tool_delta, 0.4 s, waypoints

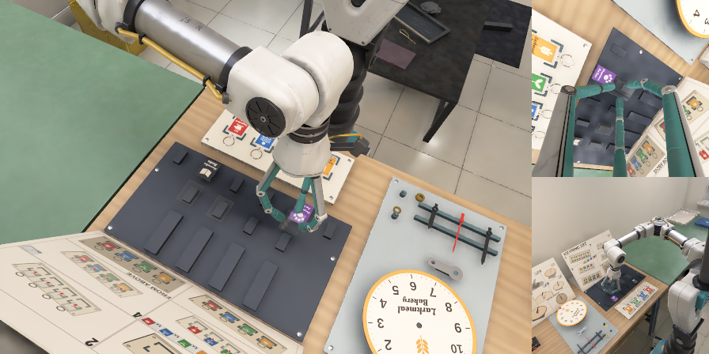R 74 589 259, 2 98 -20, -48 -16 -86, 28, tips 0 -19 199, 19 9 200, -19 9 200. Camera 644, 3 87 50, 100 -4 0

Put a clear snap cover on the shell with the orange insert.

R500390481495505499486t500504499i490496497m510496497
